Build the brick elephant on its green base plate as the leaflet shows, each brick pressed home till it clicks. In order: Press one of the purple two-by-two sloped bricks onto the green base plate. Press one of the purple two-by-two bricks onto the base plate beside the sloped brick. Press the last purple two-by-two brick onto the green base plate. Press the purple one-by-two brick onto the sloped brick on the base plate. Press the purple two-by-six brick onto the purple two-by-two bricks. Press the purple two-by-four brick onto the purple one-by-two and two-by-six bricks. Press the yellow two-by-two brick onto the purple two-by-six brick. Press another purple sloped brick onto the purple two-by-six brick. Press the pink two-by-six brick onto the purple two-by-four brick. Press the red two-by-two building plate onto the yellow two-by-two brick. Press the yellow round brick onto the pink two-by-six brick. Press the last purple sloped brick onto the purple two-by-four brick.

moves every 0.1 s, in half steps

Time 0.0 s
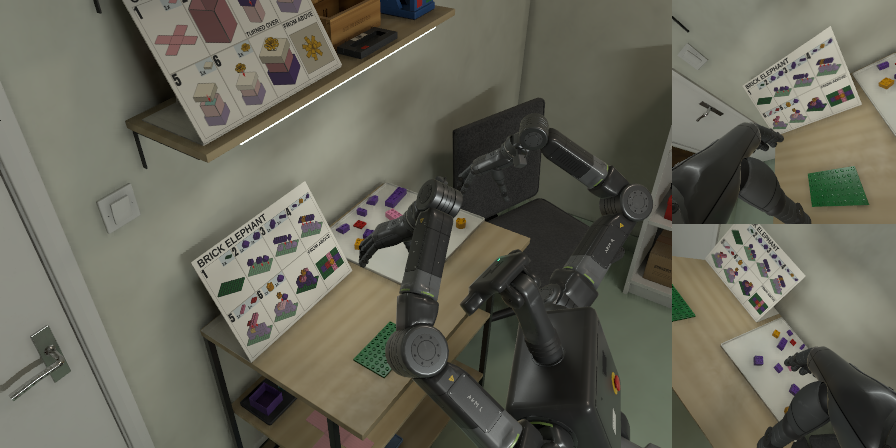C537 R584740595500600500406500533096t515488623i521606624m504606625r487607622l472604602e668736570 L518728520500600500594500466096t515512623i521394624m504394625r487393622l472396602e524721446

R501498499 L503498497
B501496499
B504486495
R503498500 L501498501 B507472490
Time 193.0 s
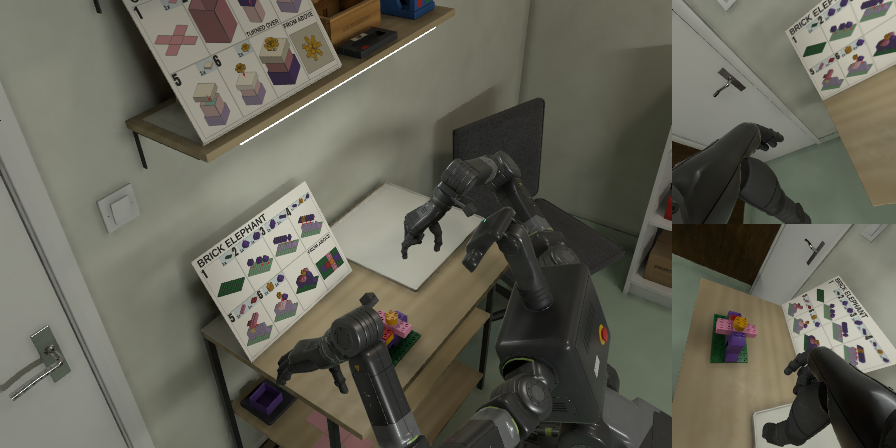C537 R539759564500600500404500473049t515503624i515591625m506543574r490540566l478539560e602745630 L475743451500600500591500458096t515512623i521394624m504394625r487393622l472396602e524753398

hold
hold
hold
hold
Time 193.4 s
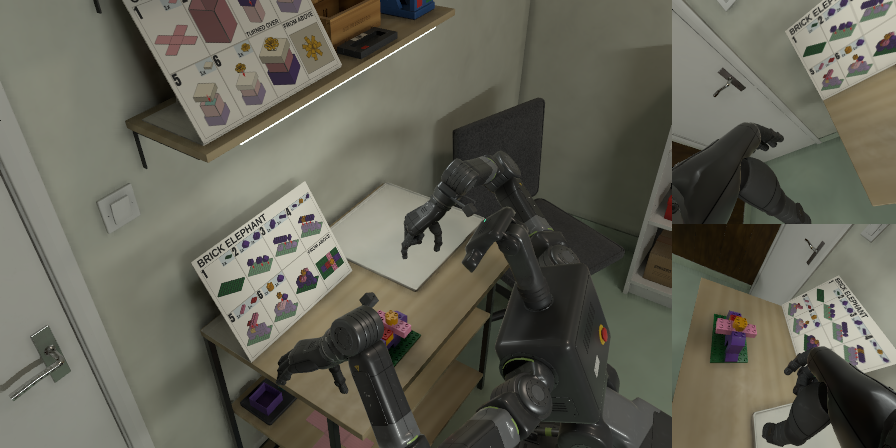C537 R539759564500600500404500474049t515503624i515591625m506543574r490540566l478539560e602745630 L475743451500600500591500458096t515512623i521394624m504394625r487393622l472396602e524753398

done
